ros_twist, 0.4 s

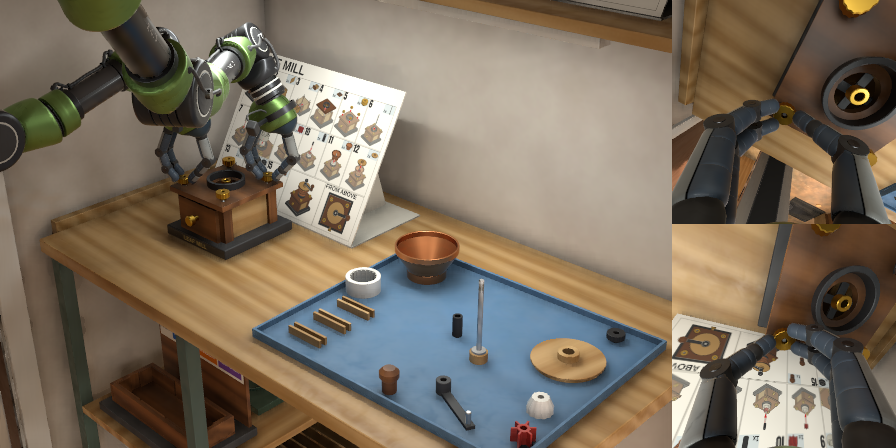R 607 65 125, -6 14 -99, -39 91 15, 14, tips 0 -17 144, 12 12 145, -12 15 146. L 496 175 125, -6 15 -99, 38 -91 -16, 14, tips 0 18 144, 12 -14 145, -12 -12 145. Base. Camera -571 -1283 880, 64 63 -44, 70 -72 -3

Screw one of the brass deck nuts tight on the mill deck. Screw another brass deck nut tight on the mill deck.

right_twist: {linear: {x: 0.000, y: 0.001, z: 0.000}, angular: {x: -0.02, y: 0.00, z: -0.56}}
right_gripper: {position: 0.000}
right_thumb: {thumb_x: 0.000, thumb_y: 0.000, thumb_z: 0.000}
right_index: {index_x: 0.000, index_y: 0.000, index_z: 0.000}
right_middle: {middle_x: 0.000, middle_y: 0.000, middle_z: 0.000}
left_twist: {linear: {x: -0.001, y: 0.000, z: -0.001}, angular: {x: 0.00, y: -0.01, z: -0.57}}
left_gripper: {position: 0.000}
left_thumb: {thumb_x: 0.000, thumb_y: 0.000, thumb_z: 0.000}
left_index: {index_x: 0.000, index_y: 0.006, index_z: -0.003}
left_middle: {middle_x: 0.000, middle_y: 0.003, middle_z: 0.001}
cmd_vel: {linear: {x: 0.000, y: 0.000}, angular: {z: 0.000}}
